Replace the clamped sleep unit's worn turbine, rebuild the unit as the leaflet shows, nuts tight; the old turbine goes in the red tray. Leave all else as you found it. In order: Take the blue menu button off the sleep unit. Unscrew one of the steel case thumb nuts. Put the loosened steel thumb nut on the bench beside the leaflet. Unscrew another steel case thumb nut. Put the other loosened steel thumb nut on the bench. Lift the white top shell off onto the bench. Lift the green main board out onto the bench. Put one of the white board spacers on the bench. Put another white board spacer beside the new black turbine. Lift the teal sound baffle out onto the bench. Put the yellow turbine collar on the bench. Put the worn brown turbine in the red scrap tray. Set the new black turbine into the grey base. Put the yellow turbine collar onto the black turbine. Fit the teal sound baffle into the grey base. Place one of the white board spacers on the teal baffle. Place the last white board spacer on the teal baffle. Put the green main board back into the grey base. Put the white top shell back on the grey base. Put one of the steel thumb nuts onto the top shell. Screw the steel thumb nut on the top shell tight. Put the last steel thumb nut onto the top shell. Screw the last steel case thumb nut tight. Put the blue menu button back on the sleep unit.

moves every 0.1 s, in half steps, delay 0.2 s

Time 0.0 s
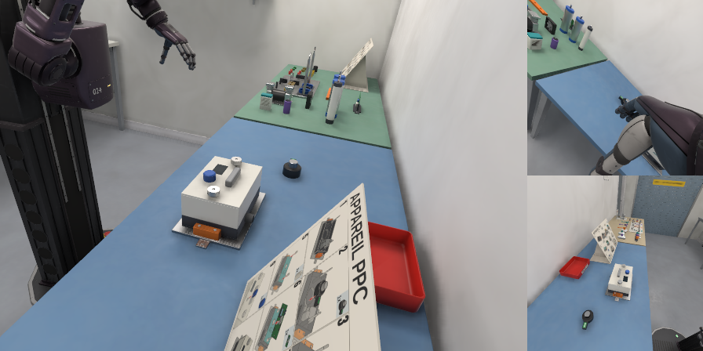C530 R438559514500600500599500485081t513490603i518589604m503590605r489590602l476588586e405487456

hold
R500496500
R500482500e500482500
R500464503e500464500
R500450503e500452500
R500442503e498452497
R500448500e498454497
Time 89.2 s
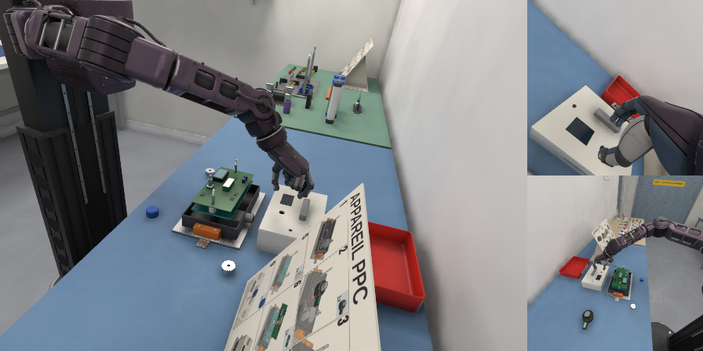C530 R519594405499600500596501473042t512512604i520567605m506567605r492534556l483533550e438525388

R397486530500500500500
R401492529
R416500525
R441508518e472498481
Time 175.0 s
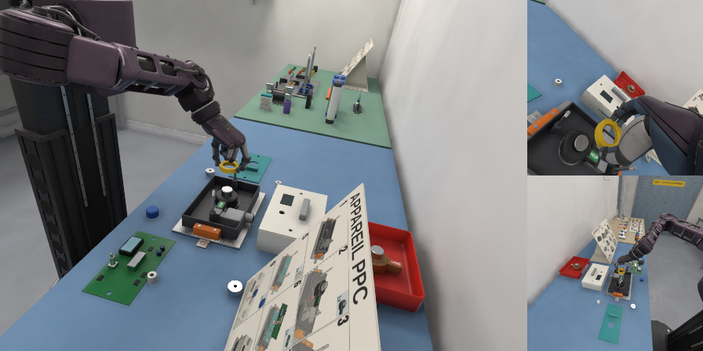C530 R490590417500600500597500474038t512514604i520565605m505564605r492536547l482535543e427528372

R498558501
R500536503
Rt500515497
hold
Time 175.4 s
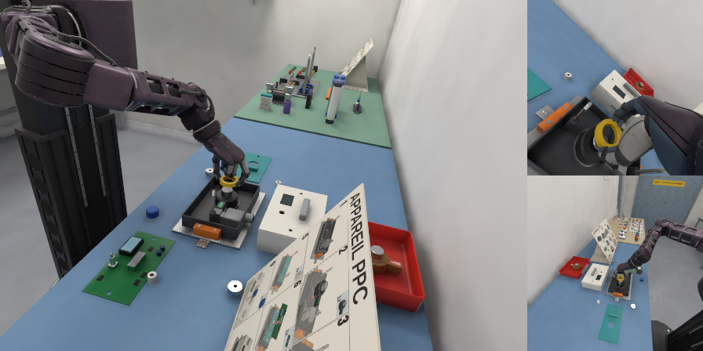C530 R490603418500600501597500475039t513513605i519565606m505565605r492536547l482535543e428536373

hold
hold
hold
hold
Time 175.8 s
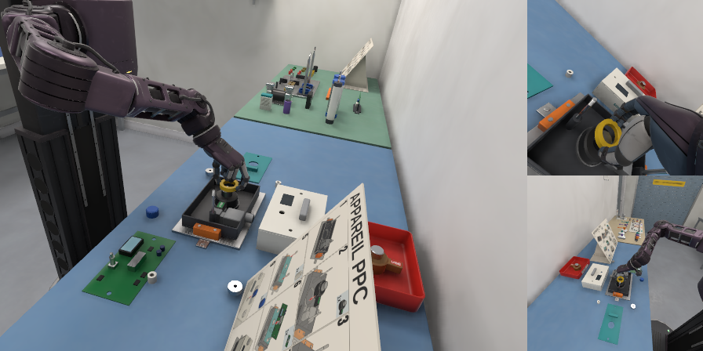C530 R490604418500600501597500475039t513513604i519565606m505565605r492536547l482535543e428536373

R500498500
hold
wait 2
R495504504498502501500
R492510503
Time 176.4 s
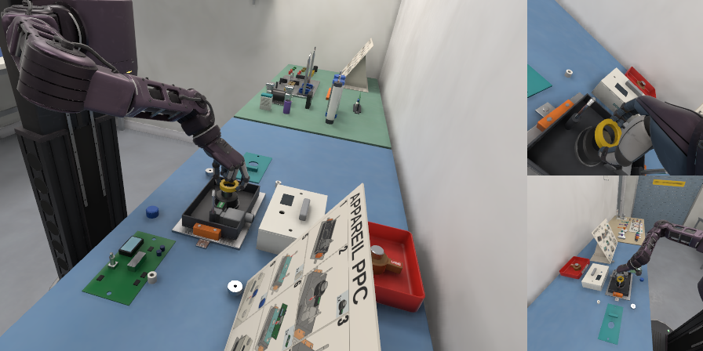C530 R490603417500600501597500475039t513513604i519565606m505565605r492536547l482535543e428536373

R495512504
R497512502
R500512503
R500510503
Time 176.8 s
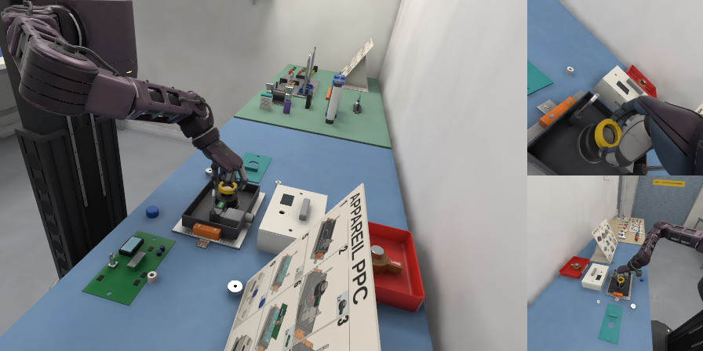C530 R489606418500600500597500474039t513513604i519565606m505565605r492536547l482535543e428537373

R500506503
hold
hold
hold
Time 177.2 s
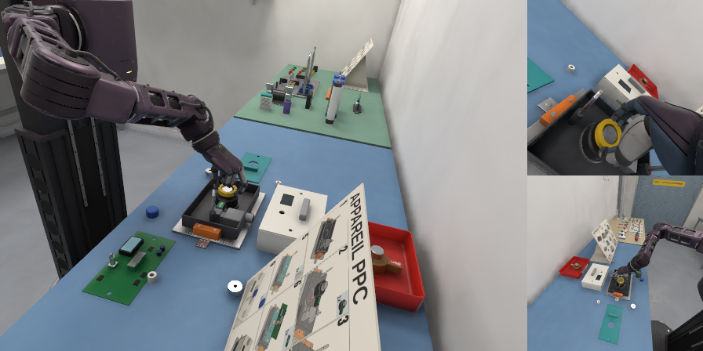C530 R489607418500600500597500474039t513513604i519565606m505565605r492536547l482535543e428539373

R498508501
R498514501
R500512503
hold
Rt501516497i500491498m500493498
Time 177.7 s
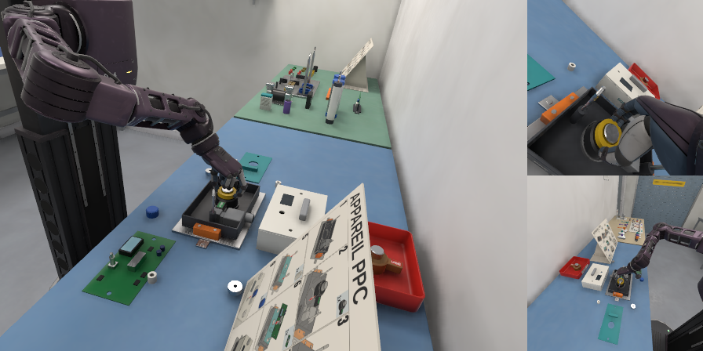C530 R489609418500600500597500474039t513513604i519565606m505565605r492536547l482535543e428540373

Rt501515497
Rt500515498i500491499
Ri499492499
R498500501t500512498i499494499m500495499
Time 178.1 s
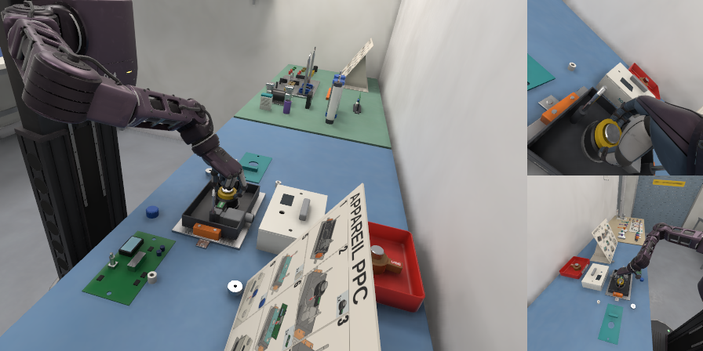C530 R489609418500600500597500474039t512513604i520565605m505564605r492536547l482535543e428540373

Rt501504500i500498500m500498500
Rt501499500i500501500m500501500
Rt501497500i500503500m500503500
Rt500496500i500505500m500505500
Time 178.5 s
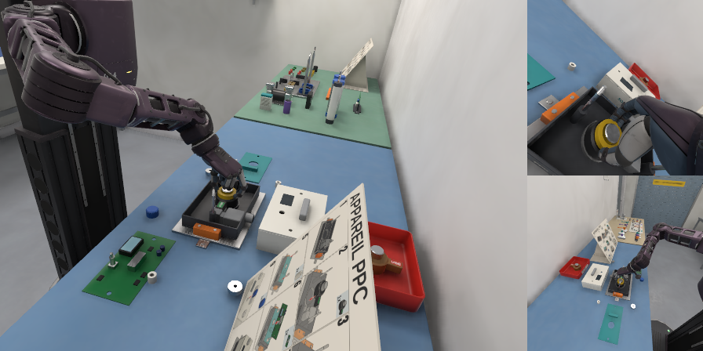C530 R489609418500600500597500474041t512512605i520565605m505565605r492536547l482535543e428540373

Rt500494500i500507500m500508500r500500503l500499503
Rt500496500i500505500m500506500r500499503
Rm500503500r500498506l500498505
Rr500499503l500499503
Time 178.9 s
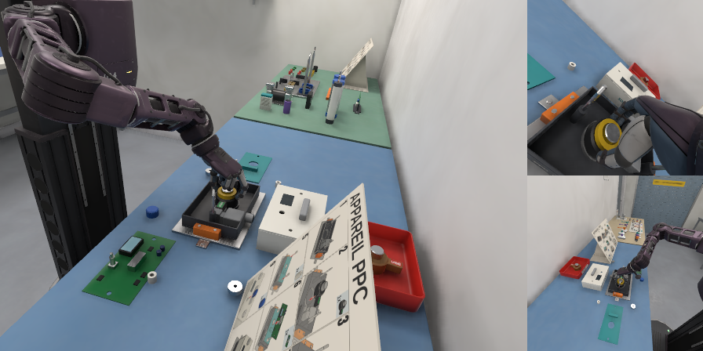C530 R489609418500600500597500474053t513506605i520572605m506572605r492535549l482534545e428540373

Rr500500503l500500503
R500496503r500500502l500500501
R500486503l501500501
R500472503r500500502l501500501e500480500
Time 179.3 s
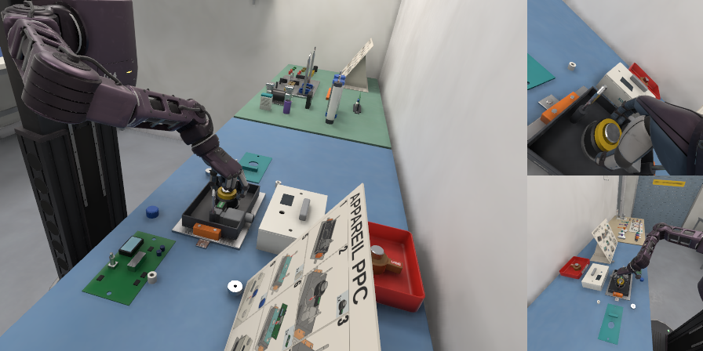C530 R489609418500600500597500474054t513506604i520573605m506573605r492534553l482533548e428540373

R501460504e503466500
R501454512499496498500r500500501l500500501e503466500
R507464532500478500500
R512474551500458500500
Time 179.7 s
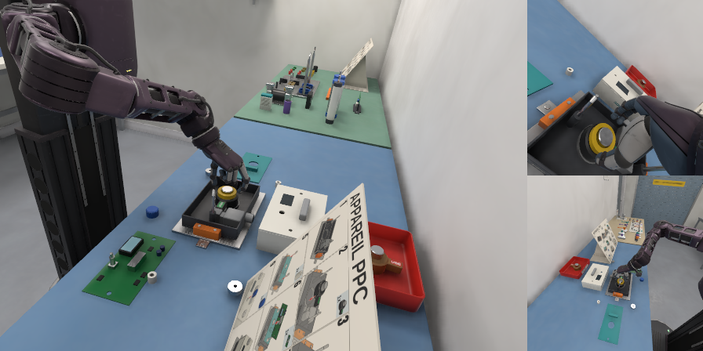C530 R489603418500600500597500475054t513506604i520573605m506573605r492534555l482533549e428535373

R515490564500444500500
R517498570500440500500
R517502570500438500500e530484525
R516504572500436500500
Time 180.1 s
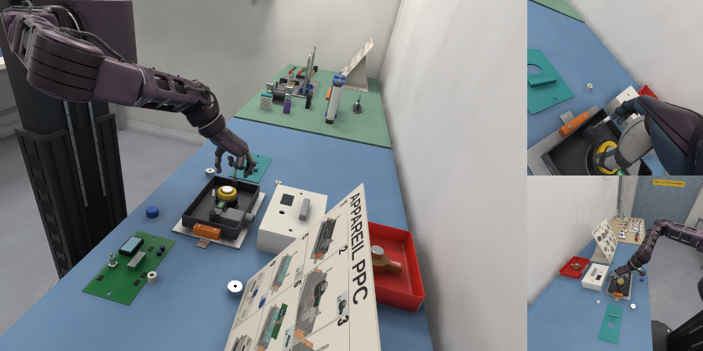C530 R492600429500600500600500508054t513506604i520573605m506573605r492534555l482533550e432532376

R514508570500438500500
R514512570500438500500
R516510569500438500500
R516512569500438500500
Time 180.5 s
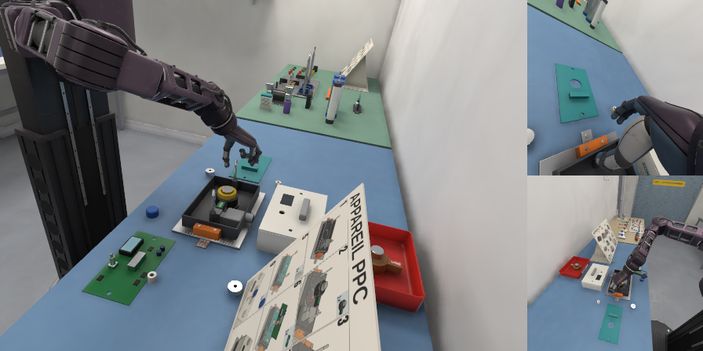C530 R496601443500600499587501549054t513506604i520573605m506573605r492534555l482533550e439528383

R519514569500438497500e540502558
R519516569500438497500e528550539
R517518570500438500500
R515520567501438502500
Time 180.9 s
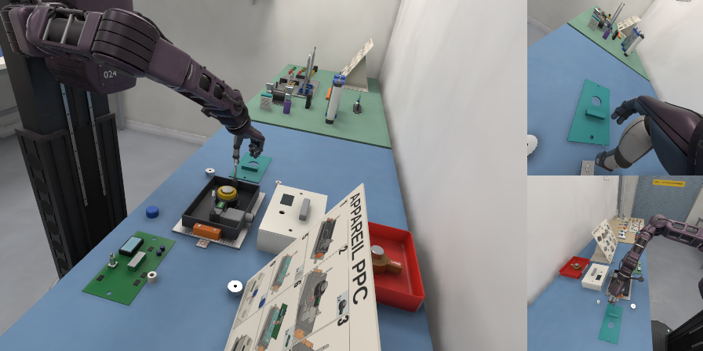C530 R500604457501600499559500581054t513506604i520573605m506573605r492534555l482533550e448529394

R510526558502450499500
R506528543502468499500
R503518526500484500500
R501508512
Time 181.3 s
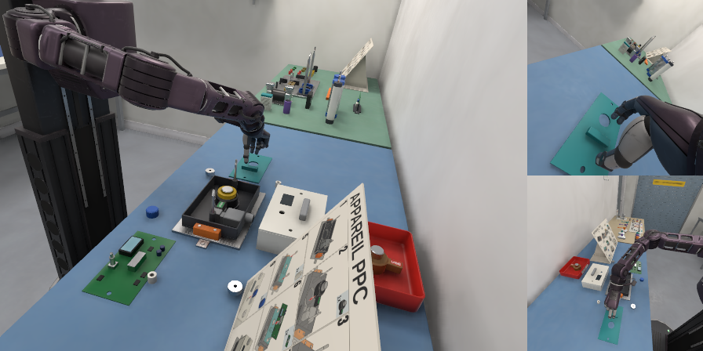C530 R502609468500600500529500596054t513506604i520573605m506573605r492534555l482533550e452544402

R500502503499498498500
hold
hold
R498500501
